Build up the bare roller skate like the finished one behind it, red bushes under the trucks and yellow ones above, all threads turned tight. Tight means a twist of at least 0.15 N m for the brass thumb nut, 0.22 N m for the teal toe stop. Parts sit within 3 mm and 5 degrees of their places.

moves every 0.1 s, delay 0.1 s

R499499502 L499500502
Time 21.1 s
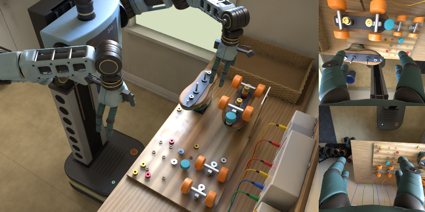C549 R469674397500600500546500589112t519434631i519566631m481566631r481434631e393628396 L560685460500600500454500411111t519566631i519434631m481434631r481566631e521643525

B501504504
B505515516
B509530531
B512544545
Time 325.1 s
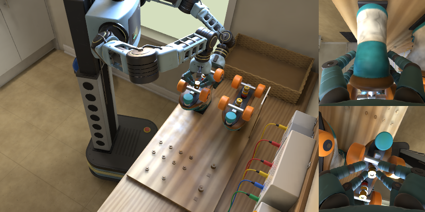C549 R541714472498600492402499519022t519481609i519519609m481516630r481485630e487648424 L558740504458557430586500449066t519541631i519459631m481458631r481542631e538697605

R496499501500518499500 Li501543487m501543487r502458488
R495499501500522500500 Li501543487m501543487r502458488
R496499501500517500500 Li501543487m501543487r502458488
Li501543487m501543487r502458488
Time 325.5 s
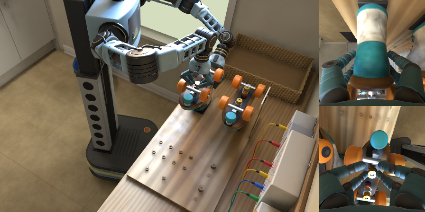C549 R540714472497600493407500536022t519481609i519519609m481516630r481485630e487647424 L558740504458557430586500449066t519541631i519459631m481458631r481542631e538697605

R499499501 Li501543487m501543487r502458488
Li501543487m501543487r502458488
Li501543487m501543487r502458488
R499499501500502500500 Li501543487m501543487r502458488
R498499502500510500500 Li501543487m501543487r502458488
R497499502500518500500 Li501543487m501543487r502458488
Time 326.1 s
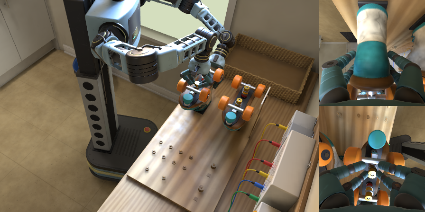C549 R540714472496600493408499539022t519481609i519519609m481516630r481485630e487647424 L558740504458557430586500448066t519541631i519459631m481458631r481542631e538697605

R497499502500518500500 Li501543487m501543487r502458488
Li501543487m501543487r502458488
Li501543487m501543487r502458488
Li501543487m501543487r502458488
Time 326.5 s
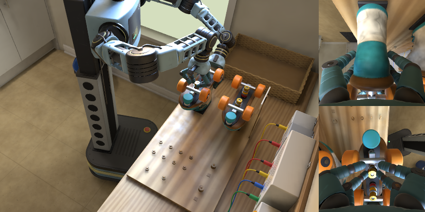C549 R539714472495600494415499553022t519481609i519519609m481516630r481485630e487647424 L558740504458557430586500448066t519541631i519459631m481458631r481542631e538697605

Li501543487m501543487r502458488
Li501543487m501543487r502458488
Rm500509500r500489500 Li501543487m501543487r502458488
Rm500512499r500489499 Li501543487m501543487r502458488
Li501543487m501543487r502458488
Rm500507500r500493500 Li501543487m501543487r502458488
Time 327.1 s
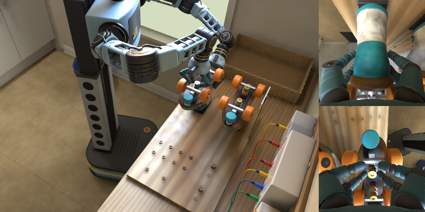C549 R539714472495600494416499555022t519481609i519519609m481521630r481479630e487647424 L558740504458557430586500448066t519541631i519459631m481458631r481542631e538697605

Rm500499501r500500501 Li501543487m501543487r502458488
Rm500496501r500502501 Li501543487m501543487r502458488
Rr500503501 Li501543487m501543487r502458488
Li501543487m501543487r502458488
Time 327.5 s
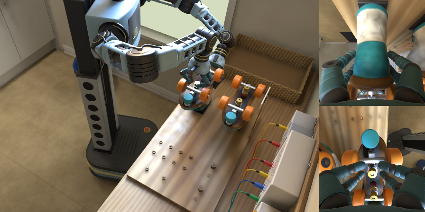C549 R539714472495600494416499555022t519481609i519519609m481526631r481475630e487647424 L558740504458557430586500449066t519541631i519459631m481458631r481542631e538697605

Li501543487m501543487r502458488
Rm500499500 Li501543487m501543487r502458488
Li501543487m501543487r502458488
Li501543487m501543487r502458488
Li501543487m501543487r502458488
Li501543487m501543487r502458488
R499498501 Lt500478498i501533493m501534493r502467493
R499493501 Lt500492500i500512499m500512499r501488499
R499487501e499492503 Lt500501500i500499500m500499500r500501500
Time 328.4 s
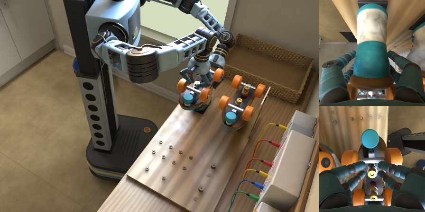C549 R539714472495600494416499555022t519481609i519519609m481523631r481477631e487647424 L558740504458557430586500449067t519542631i519459631m481458631r481542631e538697605

R499476500 Lt500503500i500497500m500497500r500503500
R498469500 L499499501t500505500i500495500m500495500r500505500
R498474501 Lt500517500i500484500m500484500r500516500
Lt500520501i500477500m500478500r500522500
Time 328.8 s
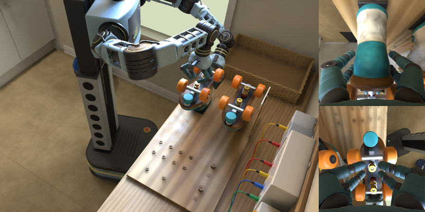C549 R539708472495600494417499555022t519481609i519519609m481523631r481477631e486644424 L558740504458557430586500449073t519545631i519455631m481454631r481546631e538697605

R499496501 Lt500517500i500482500m500483500r500517500
hold
hold
hold
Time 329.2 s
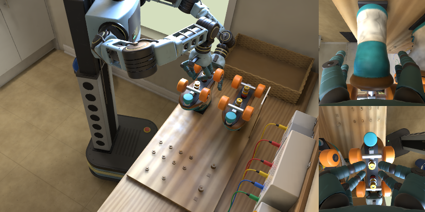C549 R539704472495600494416499555022t519481609i519519609m481523631r481477631e485643425 L558740504458557430586500449111t519566631i519434631m481434631r481566631e538697605

R499492501t500481511i500520512m500516491r500485491 L500497503
R498484501t500473520i500530522m500528501r500473501 L502493506
R497472502t500475518i500525519m500525502r500475502 L505487512
R494464504i500517510m500516503 L509480517
R490459506t500493504 L514472526
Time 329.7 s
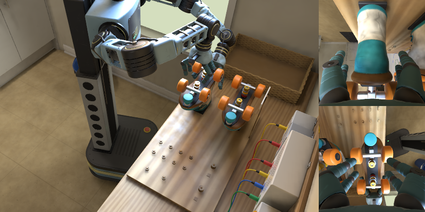C549 R539700472495600494416499555070t519457628i519543628m481544630r481456630e484642425 L559739505458557430586500449111t519567631i519433631m481434631r481566631e538696606

R485459509t500496501i500504501 L518464533
R480465512 L521458538500500500500
R477472514 L521456539
R478481513 L518463533
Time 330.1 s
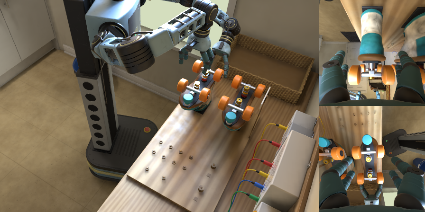C549 R536688474495600494416500555084t519450631i519550631m481550631r481450631e482638426 L564730513458557430586500449111t519567631i519433631m481434631r481566631e538691612

R482489510e494492503 L513472525
R488495506 L508484514
L503492506
hold
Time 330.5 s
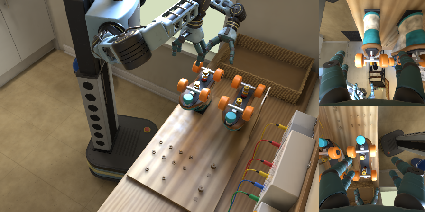C549 R529682478495600493416500555085t519449631i519551631m481550631r481450631e479635426 L570717525458557430586500449111t519567631i519433631m481434631r481566631e538686617

hold
hold
hold
hold
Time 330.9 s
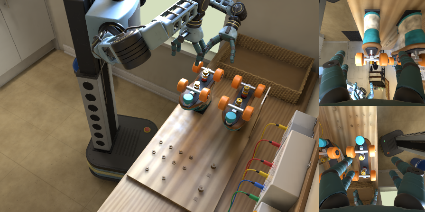C549 R528682479495600494416499555085t519449631i519551631m481550631r481450631e479635426 L571717525458557430586500449111t519567631i519433631m481434631r481566631e538686617

hold
hold
hold
hold
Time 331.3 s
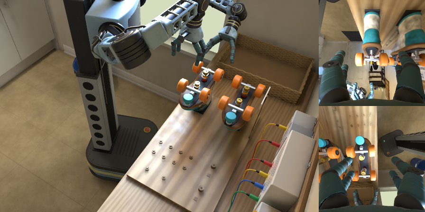C549 R528682479495600494416499555085t519449631i519551631m481550631r481450631e479635426 L571717525458557430586500449111t519567631i519433631m481434631r481566631e538686617

done
